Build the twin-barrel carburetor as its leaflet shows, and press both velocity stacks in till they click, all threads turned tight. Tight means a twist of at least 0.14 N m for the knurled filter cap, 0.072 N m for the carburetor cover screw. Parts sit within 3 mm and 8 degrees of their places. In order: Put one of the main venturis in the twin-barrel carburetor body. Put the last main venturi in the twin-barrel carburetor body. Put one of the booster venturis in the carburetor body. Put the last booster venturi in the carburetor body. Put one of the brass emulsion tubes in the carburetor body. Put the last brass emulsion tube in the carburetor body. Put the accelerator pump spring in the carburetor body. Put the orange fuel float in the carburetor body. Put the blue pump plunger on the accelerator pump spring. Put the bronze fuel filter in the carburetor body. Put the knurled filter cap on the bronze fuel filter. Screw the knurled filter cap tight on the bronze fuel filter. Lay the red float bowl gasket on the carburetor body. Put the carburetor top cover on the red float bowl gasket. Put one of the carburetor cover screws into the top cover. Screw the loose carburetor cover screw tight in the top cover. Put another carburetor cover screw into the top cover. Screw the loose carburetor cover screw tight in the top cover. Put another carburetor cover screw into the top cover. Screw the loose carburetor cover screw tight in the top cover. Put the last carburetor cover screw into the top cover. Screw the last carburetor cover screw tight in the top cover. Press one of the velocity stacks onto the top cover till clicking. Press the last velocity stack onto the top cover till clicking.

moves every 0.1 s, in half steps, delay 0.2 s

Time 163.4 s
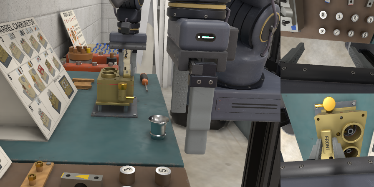C517 R492560485500600500400500497025e511440531 L516538333500600500497500600110e548436391

hold
R502488504
R502466504
R498456512500508500500
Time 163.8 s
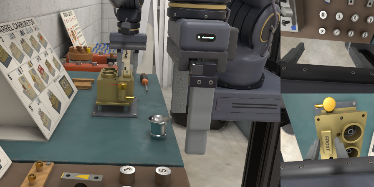C517 R492559485500600500400500497033e512440531 L516538333500600500497500600110e548436391

R494460526500522500500
R486470545500532500500
R482486562500534500500
R478502576500534500500
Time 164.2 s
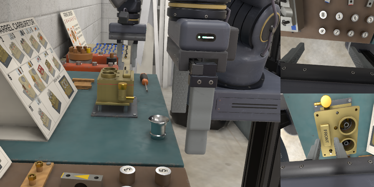C517 R491551489500600500400500509032e518436538 L516538333500600500497500600110e548436391

R473512587500534500500
R471518592500534500500
R469526597500532500500
R471530592500528500500
